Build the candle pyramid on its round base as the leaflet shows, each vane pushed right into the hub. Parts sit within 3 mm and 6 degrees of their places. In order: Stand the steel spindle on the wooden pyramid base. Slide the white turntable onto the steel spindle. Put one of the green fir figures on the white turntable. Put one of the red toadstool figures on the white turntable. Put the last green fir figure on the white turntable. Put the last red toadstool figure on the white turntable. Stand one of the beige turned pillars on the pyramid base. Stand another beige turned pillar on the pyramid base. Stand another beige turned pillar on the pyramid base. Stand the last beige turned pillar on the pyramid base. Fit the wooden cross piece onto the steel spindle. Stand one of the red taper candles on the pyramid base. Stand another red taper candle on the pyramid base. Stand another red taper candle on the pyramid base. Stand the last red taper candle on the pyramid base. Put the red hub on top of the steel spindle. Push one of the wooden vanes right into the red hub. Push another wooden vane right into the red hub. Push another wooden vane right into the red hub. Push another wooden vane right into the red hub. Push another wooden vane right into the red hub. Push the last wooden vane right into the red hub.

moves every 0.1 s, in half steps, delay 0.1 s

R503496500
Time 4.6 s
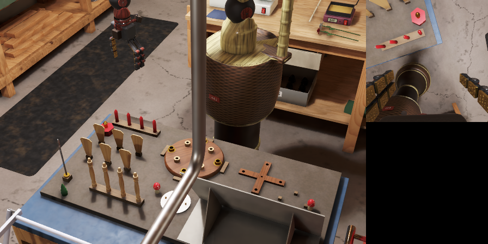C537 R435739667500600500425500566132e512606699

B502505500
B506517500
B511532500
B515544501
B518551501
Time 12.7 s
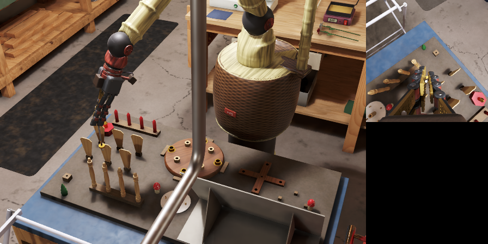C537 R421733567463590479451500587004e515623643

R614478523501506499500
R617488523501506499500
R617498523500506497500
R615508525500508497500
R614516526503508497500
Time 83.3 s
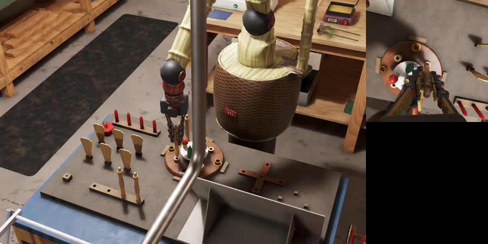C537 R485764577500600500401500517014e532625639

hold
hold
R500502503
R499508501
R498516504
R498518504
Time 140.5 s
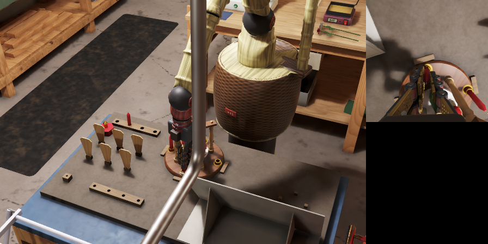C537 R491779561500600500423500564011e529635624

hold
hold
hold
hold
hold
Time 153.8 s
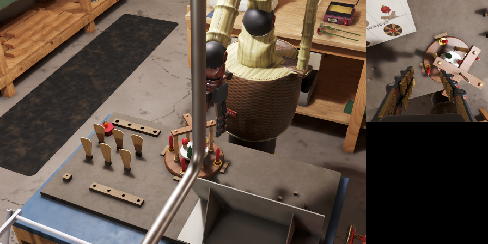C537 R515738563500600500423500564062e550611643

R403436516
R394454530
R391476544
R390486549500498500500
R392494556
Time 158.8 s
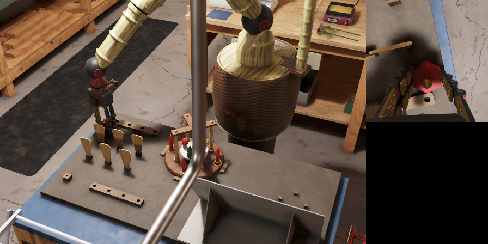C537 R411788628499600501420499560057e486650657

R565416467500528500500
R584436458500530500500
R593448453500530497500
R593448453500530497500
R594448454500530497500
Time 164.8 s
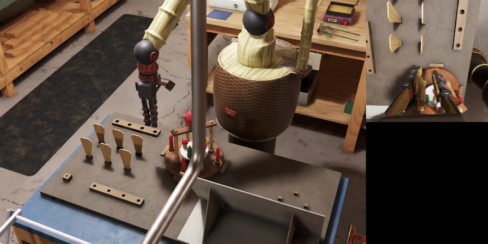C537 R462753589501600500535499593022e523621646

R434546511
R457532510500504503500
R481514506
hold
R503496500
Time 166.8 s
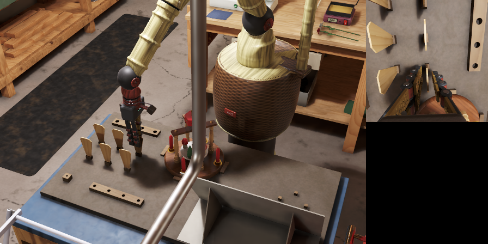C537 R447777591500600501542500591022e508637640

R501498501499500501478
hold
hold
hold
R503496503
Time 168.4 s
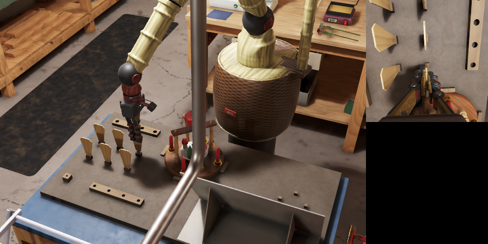C537 R447773591499600500542501591002e509635641

R506468503498516472500
R506472503500520465500
R508472503499520463500
R513472505499522463500
R518472508499522463500
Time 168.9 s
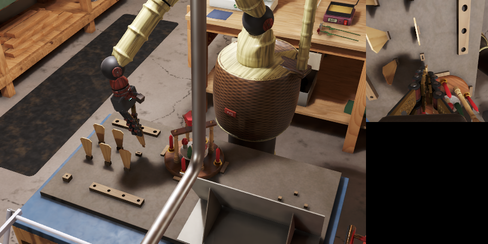C537 R448766591524597498554489584002e503637642

R522474509499522463500
R524476508499522463500
R524480508499522463500
R524482508499520463500
R527484508499520463500
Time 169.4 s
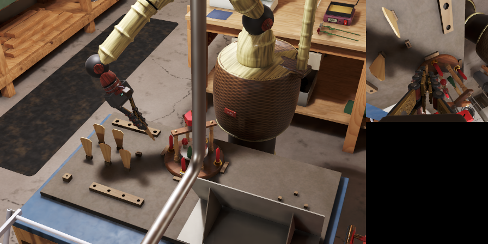C537 R454761593552585490562471573002e494643645

R527484508499522463500
R528484510499522463500
R528484510497522462500
R528484510499520463500
R527484508499520463500
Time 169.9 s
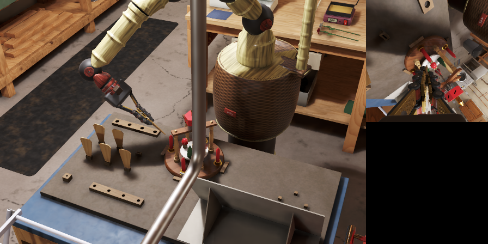C537 R460757595573565477562451561002e487650648

R527484508499522463500
R527484508499522463500
R528482510499522463500
R528484510499520463500
R527484508497520464500
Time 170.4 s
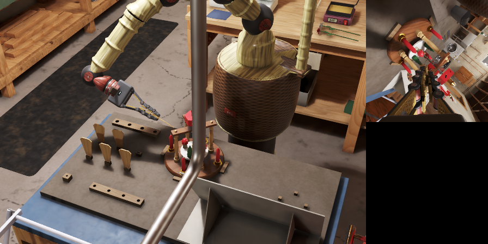C537 R466754597584539462554433551002e481656653

R525482507497520464500
R525482507500522465500
R527484508500522465500
R525484510499520463500
R525484510499520466500
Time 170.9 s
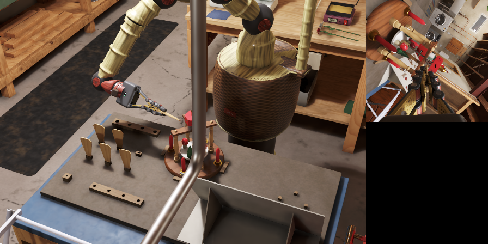C537 R472750599583512446540418542002e478660658

R527482508498514477500
R528482510500508489500
R520486506
hold
R503498500
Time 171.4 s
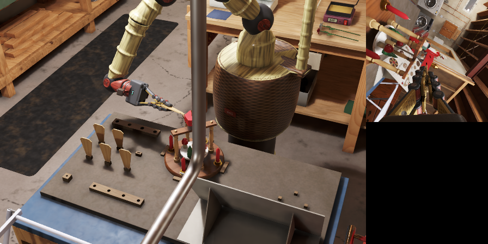C537 R477747601579500439531413539002e478660661

hold
hold
hold
R506496500
R507496502
R506496500
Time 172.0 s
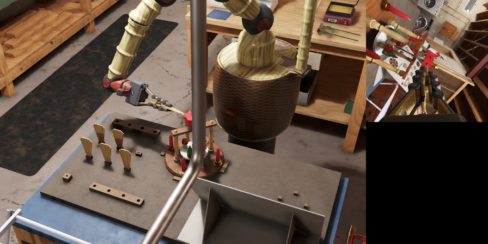C537 R477747601579500439531413539002e478660661

hold
hold
hold
R508498500500498500500
R511500498500496500500
R513500496
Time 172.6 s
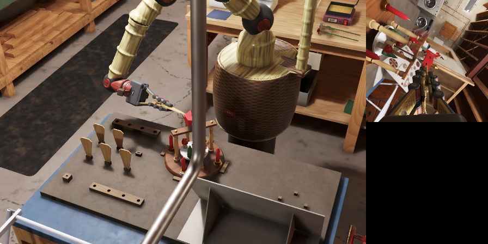C537 R477747601579500439531413540002e478660661

R509498498
R507498499
R506498497
R507498496
R507498496
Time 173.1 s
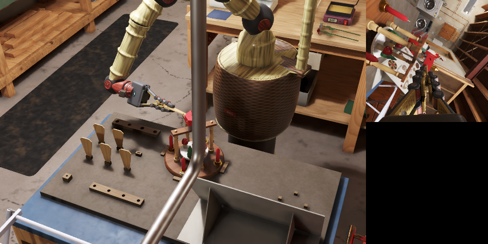C537 R479748600580500440530413540002e479660660

R507496496
R509496498
R509496498
R510498496
R509498495
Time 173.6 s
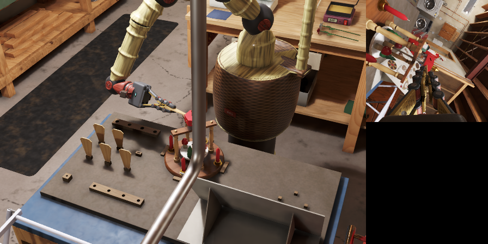C537 R480748599580500440530413540002e479659659

R510496496
R509496498
R509496498
hold
hold
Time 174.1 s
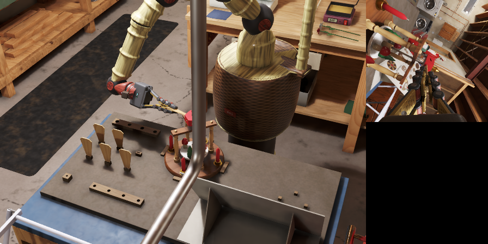C537 R482748598580500440530413540002e480659658

hold
hold
R512496510500516500500
R522496521500532500500
R529496528500542500500
R530496527501542501500
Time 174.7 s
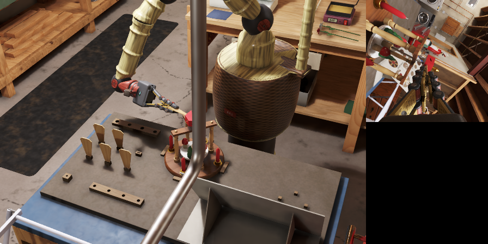C537 R484748599573500432534413537002e481656662

R532496523503542500500
R532496517503542500500
R533498516501540501500
R535496514501540501500e534478528
R536496513501540501500e534482523
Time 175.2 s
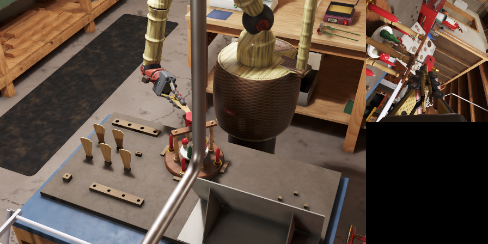C537 R491747605543501410545413520002e489646674

R539496510501540501500e533484516
R539496507500540500500e528488507
R538496503500540500500e530494497
R538496500500542500500
R537496499501538501500
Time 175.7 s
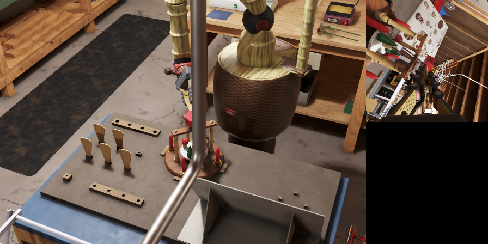C537 R500747607507502400550413502002e498642677

R525498501500524500500
R510498502500510500500
hold
hold
hold
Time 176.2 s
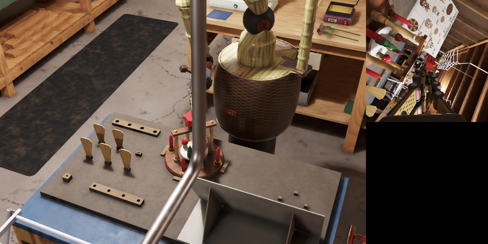C537 R505747607488503401550414492002e501642674

hold
R503496500500500500526
hold
hold
hold
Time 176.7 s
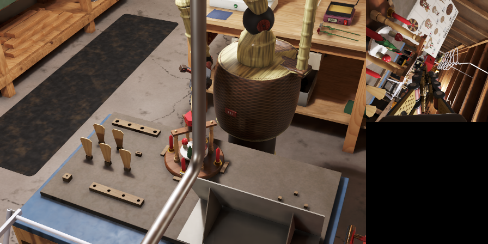C537 R505747607488503401549414492007e501642674

hold
hold
hold
hold
R506498524
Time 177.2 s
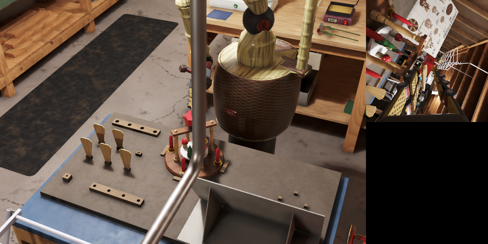C537 R505747607488503401549413492032e501642674

R511496566
R509494587503494506490
R501492575508484514500
R487494545513474523500
R471498519516470526500
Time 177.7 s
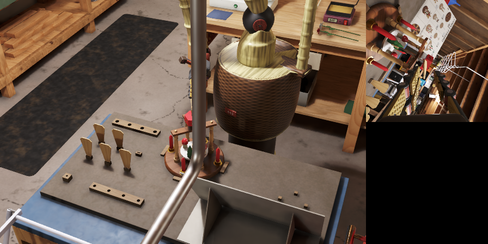C537 R506746622494506400555417492032e501640691

R460498498517470528500
R458496490517470528500
R458494487514472527500
R458496487516472526500
R458498487516472526500
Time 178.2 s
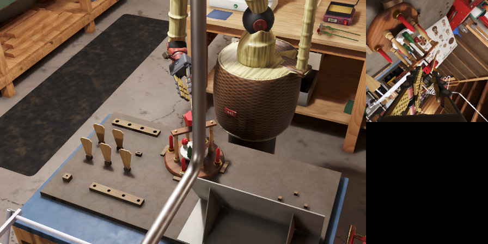C537 R495746621517521404574433499022e505631689

R458496484516472526500
R458498484516472526500
R458500484516472526500
R460500486514472527500
R458502487514472527500
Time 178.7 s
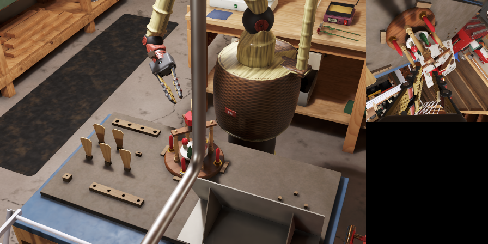C537 R483747617534540415586451512022e506626683

R460502486516474526500
R458504484516474526500
R460504486516472526500
R458506487516472526500
R458506487514472527500
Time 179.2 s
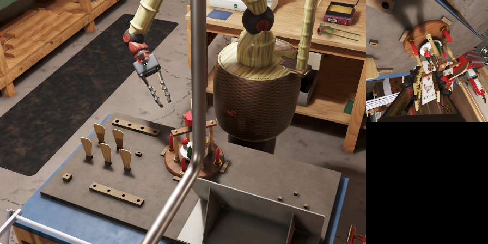C537 R472749614542559431591469529022e505625676

R457506485514472527500
R460508486516472526500
R458510487516474526500
R460510486514472527500
R458510487514472527500
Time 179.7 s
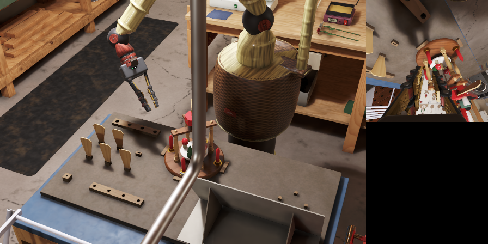C537 R460752610541577451586484548022e503626668

R458510487514472527500
R458512487516474526500
R460514486516472526500
R460514486514472527500
R460514486514472527500
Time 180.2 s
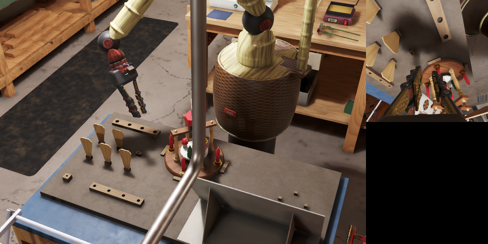C537 R449756606532590471574495567022e502628660

R459514488516472529500
R459516488517472528500
R461514487514472527500
R461518487514472527500
R459516488514472527500
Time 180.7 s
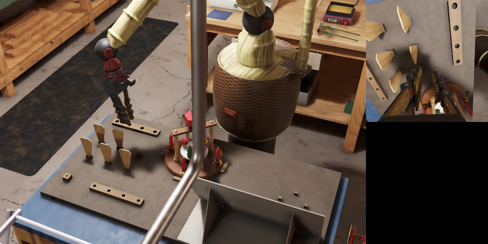C537 R437760603515598490555500584022e502631652

R462514489513476523500
R465512489509484516500
R475510493505492509500
R489504497
R501498501500500503500
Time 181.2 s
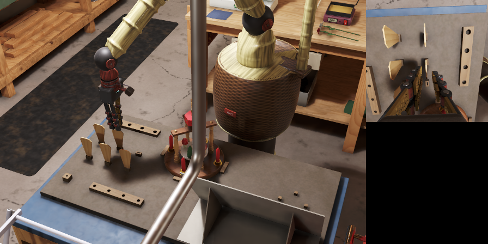C537 R428764600502600499542500591022e501635647

hold
R504496502
R501518501
R500554500501502501500
R501570501
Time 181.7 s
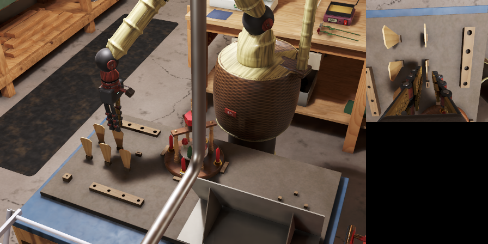C537 R428767600501600499542500591022e501635646

R503552500
R501522501500500503500
R504504502
hold
hold
